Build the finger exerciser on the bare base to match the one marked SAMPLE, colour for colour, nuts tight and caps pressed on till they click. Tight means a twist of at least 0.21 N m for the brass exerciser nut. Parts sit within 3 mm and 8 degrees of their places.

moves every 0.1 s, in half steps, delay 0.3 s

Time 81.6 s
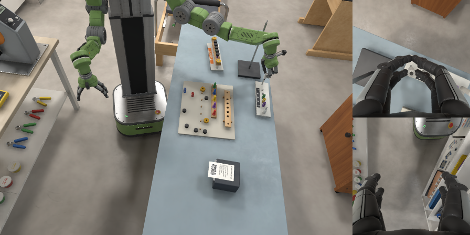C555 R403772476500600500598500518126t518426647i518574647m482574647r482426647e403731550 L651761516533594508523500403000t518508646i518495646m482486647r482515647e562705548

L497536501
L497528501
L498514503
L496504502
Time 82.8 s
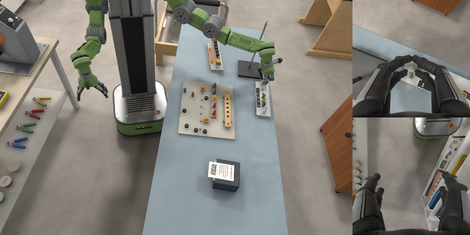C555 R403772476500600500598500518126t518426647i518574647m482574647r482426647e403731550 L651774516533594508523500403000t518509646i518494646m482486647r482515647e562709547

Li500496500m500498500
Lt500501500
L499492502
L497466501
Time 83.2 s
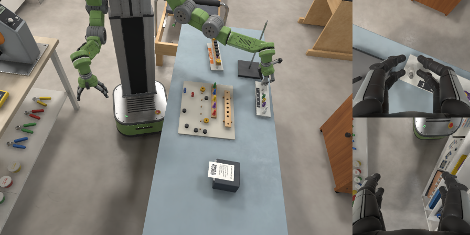C555 R403772476500600500598500518126t518426647i518574647m482574647r482426647e403731550 L651774516533594508523500403025t518520646i518480647m482479646r482521647e562709547

L491438500i500501500r500499500
L464430494t500497499i500506498m500505498r500494498
L433442488t500499500i500501500m500501500r500499500
L408470480t500497499i500505498m500504499r500496498
L395494475t500501501i500498501m500499501r500502501
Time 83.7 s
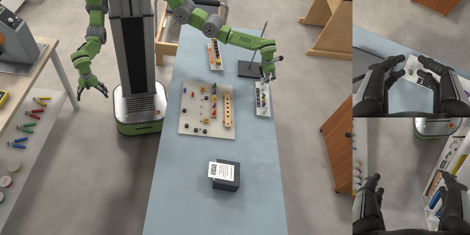C555 R403772476500600500598500518126t518426647i518574647m482574647r482426647e403731550 L651768516533594508523500403026t518521646i518479647m482479646r482521647e561708548

L390508475502498501500m500499501
L390510475i500497501
L388512474501496503500
L388510474
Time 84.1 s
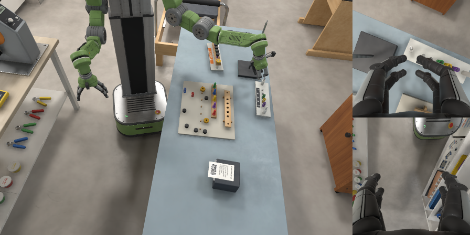C555 R403773476500600500598500518126t518426647i518574647m482574647r482426647e403731550 L633760512534594507523499403020t518519646i518483646m482482646r482518645e548714549

L388510474
L388510474
L388510474501498503500
L388510474
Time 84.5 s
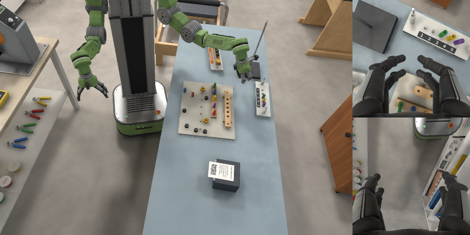C555 R403772476500600500598500518126t518426647i518574647m482574647r482426647e403731550 L607763505534594508525499403024t518520647i518480647m482480647r482520647e529722552

L390512475502498501500
L390512475502496501500
L388512475
L388510474
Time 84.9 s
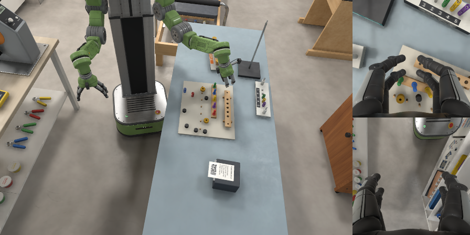C555 R403773476500600500598500518126t518426647i518574647m482574647r482426647e403731550 L586765500534594508525499403024t518520647i518480647m482480647r482520647e520725555

L392510476499498502500
L396510476
L416508482
L441506487
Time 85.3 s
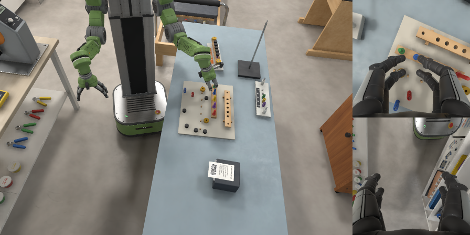C555 R403773476500600500598500518126t518426647i518574647m482574647r482426647e403731550 L560767494534594509527500404024t518520647i518480647m482480647r482520647e509727558

L469504494
L489500499
hold
hold
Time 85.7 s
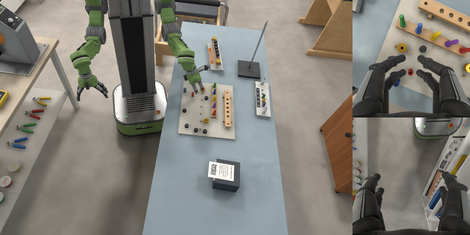C555 R403773476500600500598500518126t518426647i518574647m482574647r482426647e403731550 L545769490534594509528499404024t518520647i518480647m482480647r482520647e506727558

hold
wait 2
L498518503
L500536504500498500500
L501536503
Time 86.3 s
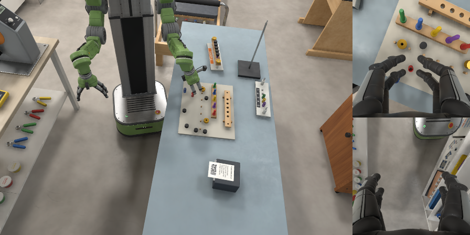C555 R403773476500600500598500518126t518426647i518574647m482574647r482426647e403731550 L544769490533594509528500404024t518520647i518480647m482480647r482520647e506727557

L499526502
L499514502
hold
hold
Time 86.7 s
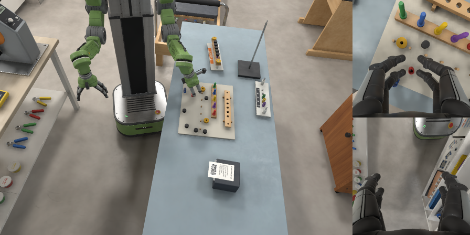C555 R403773476500600500598500518126t518426647i518574647m482574647r482426647e403731550 L544774490533594510529500404024t518520647i518480647m482480647r482520647e506730558

Lt500497500i500503500m500503500r500497500
L499500502t500494500i500505500m500505500r500495500
Lm500505500r500495500
Lt500494500i500505500m500505500r500495500
Lt500495500i500505500m500505500r500495500
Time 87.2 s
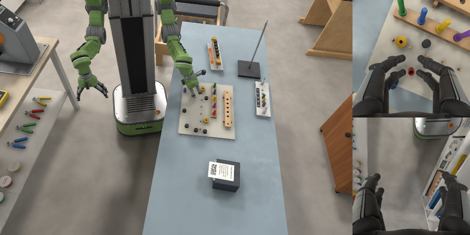C555 R403773476500600500598500518126t518426647i518574647m482574647r482426647e403731550 L544776490533594510529500404022t518519647i518481647m482481647r482519647e506731558

Lt500495500i500505500m500502500r500499500
Lt500495500i500505500m500500499
Lt500495500i500505500m500500499
Lt500495500i500505500
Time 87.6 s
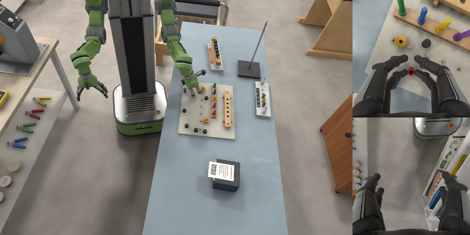C555 R403773476500600500598500518126t518426647i518574647m482574647r482426647e403731550 L544777490533594510529500404010t518512647i518486647m482485647r482515647e506731558

Li500505500
Lt500497498i500505498m500506498r500493498
Lt500493496i500511494m500512495r500487495
Lt500497498i500504497m500506498r500494498
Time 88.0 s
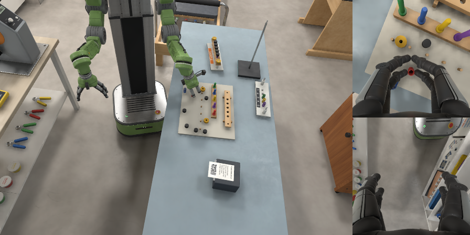C555 R403773476500600500598500518126t518426647i518574647m482574647r482426647e403731550 L544777490533594510529500404000t518506647i518492647m482485647r482515647e506731558

Lt500498499
Lt500498499r500495498
L501494503
L502468501
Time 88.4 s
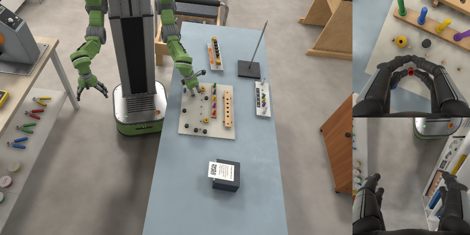C555 R403773476500600500598500518126t518426647i518574647m482574647r482426647e403731550 L544777490533594510529500404000t518505646i518493646m482486646r482513647e506731558

L507442499500502500500
L525438496500508500500
L549448491502514501500t500498499i500503499
L573466484502522501500
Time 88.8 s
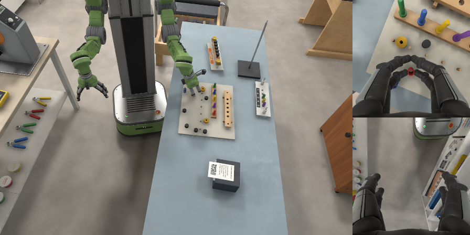C555 R403773476500600500598500518126t518426647i518574647m482574647r482426647e403731550 L544774490533594510529500404000t518506646i518493646m482486646r482514647e506730558

L592484479500530500500
L601494476498532499500
L605494477498534499500
L606494479498534499500i500504498
